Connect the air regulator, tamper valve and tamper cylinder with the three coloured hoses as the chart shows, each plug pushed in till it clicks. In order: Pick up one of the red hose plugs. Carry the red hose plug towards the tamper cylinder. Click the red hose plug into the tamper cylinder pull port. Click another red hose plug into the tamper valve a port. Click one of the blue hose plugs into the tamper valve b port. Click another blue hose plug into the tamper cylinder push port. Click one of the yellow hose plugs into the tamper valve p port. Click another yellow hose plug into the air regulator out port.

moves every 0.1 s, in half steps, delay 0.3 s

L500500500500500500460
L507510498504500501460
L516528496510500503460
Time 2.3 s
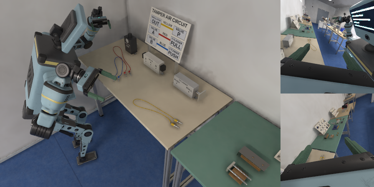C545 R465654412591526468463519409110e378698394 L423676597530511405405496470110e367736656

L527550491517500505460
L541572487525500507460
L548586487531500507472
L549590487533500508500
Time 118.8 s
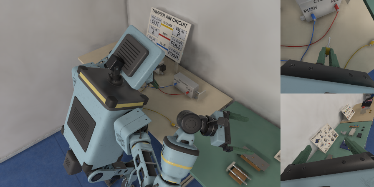C545 R592654349596526490484519403110e511698312 L520743512550586500500500400013e448717568

L453500597500480500500
L453500597500478500500
L454500596502476501500e412486506
L453502597502472501500
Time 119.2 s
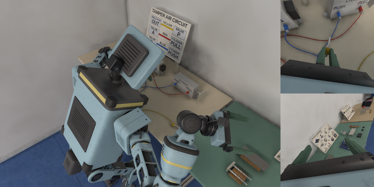C545 R592654349596526490484519403110e511698312 L510742532549587508516500401013e428716574

L451504596500468500500
L452506595500472500500
L455510594500480500500
L454518596500482500500
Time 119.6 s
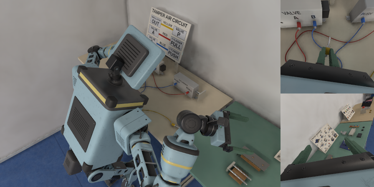C545 R592654349596526490484519403110e511698312 L499743553547587517535500406013e408714575

L452524595502480501500
L459532590502476501500
L472536583500474500500
L501538569500484500500e504506500
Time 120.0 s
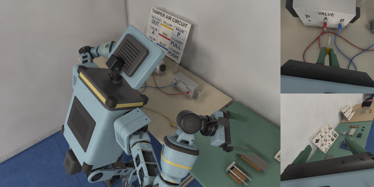C545 R592654349596526490484519403110e511698312 L489746574543587524550500413013e392713573

L525534553e526508507
L535520536502498501500
L529508523
L516502509
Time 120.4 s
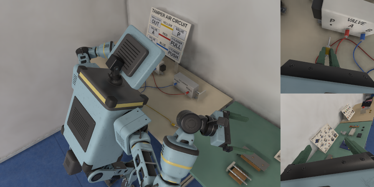C545 R592654349596526490484519403110e511698312 L485753590539587530561500421013e386713571

hold
hold
hold
hold
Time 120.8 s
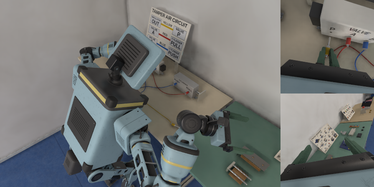C545 R592654349596526490484519403110e511698312 L490755594538587531562500422013e392715573

L501500503
L506500506
L510500508501502498500
L510500508
L510500508
L510500506
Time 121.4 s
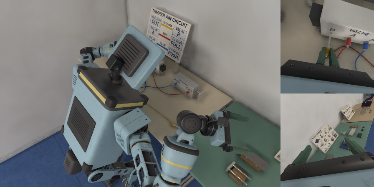C545 R592654349596526490484519403110e511698312 L491755595539587531562500421013e393715573

L510498506
L508498507
L507500508
L510502508501500498500
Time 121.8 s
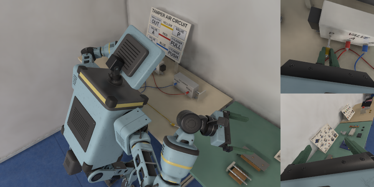C545 R592654349596526490484519403110e511698312 L493755596539587531561500421013e394716573

L511500509
L510500508
L510500508
L511500509
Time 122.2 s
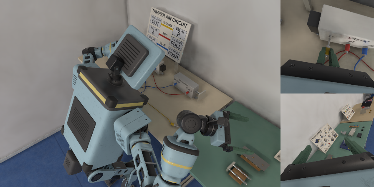C545 R592654349596526490484519403110e511698312 L495755598540586531561500421013e397717574

L513500510
L513500510502500497500
L511500509
L514500512
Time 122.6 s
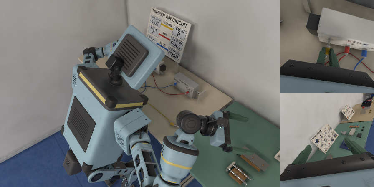C545 R592654349596526490484519403110e511698312 L497755599540586531561500421013e399717574

L517500514
L519500515503498499500
L521500516
L517500514501500498500
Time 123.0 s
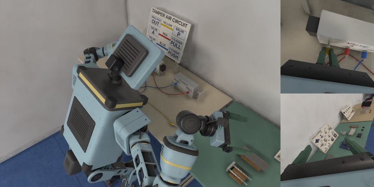C545 R592654349596526490484519403110e511698312 L497755600540587530561500421013e399717574

L510500508
L506500506
L501500503
L498500499
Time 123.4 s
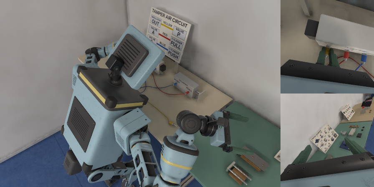C545 R592654349596526490484519403110e511698312 L499755601539587530562500421013e402718574

L497500498
L497500498501500498500
hold
hold
